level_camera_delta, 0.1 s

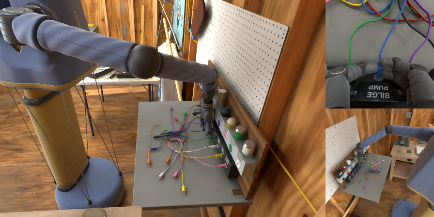R 266 788 974, 9 100 2, -8 -1 100, 4, tips 0 -15 158, 15 8 160, -15 13 160. Base. Camera 837, 1 54 84, 100 -1 0

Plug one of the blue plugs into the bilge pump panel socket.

R511500500500499500496t500517489i500485491m500484491 B500500500
